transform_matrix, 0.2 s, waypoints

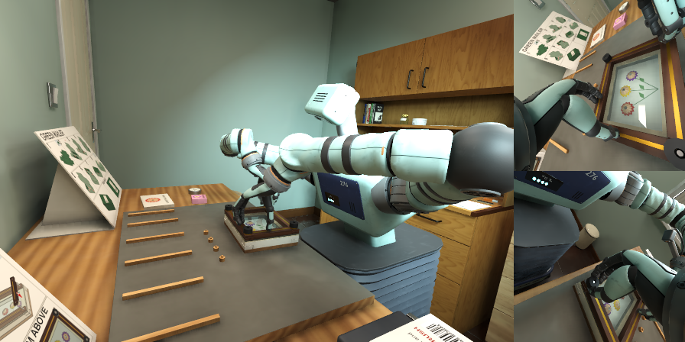R 399 -48 898, 0 1 -100, -43 90 1, 13, tips 9 27 103, 21 53 105, 4 51 104. L 499 79 893, 1 0 -100, -66 75 0, 60, tips 12 -3 105, 21 -75 105, 5 -76 105. Base. Camera 749 594 1131, -43 -88 -19, -90 43 5
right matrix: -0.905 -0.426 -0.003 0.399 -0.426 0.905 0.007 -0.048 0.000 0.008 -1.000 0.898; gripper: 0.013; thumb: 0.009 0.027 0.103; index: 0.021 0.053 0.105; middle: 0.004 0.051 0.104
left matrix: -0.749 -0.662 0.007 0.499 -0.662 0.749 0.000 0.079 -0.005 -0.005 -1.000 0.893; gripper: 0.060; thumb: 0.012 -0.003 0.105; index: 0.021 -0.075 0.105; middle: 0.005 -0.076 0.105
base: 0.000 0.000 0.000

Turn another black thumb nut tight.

right matrix: -0.904 -0.427 0.001 0.399 -0.427 0.904 0.005 -0.048 -0.003 0.004 -1.000 0.897; gripper: 0.012; thumb: 0.008 0.027 0.103; index: 0.021 0.054 0.105; middle: 0.004 0.052 0.105
left matrix: -0.740 -0.672 0.000 0.498 -0.672 0.740 -0.008 0.080 0.006 -0.006 -1.000 0.885; gripper: 0.057; thumb: 0.014 -0.006 0.105; index: 0.021 -0.076 0.105; middle: 0.005 -0.078 0.106
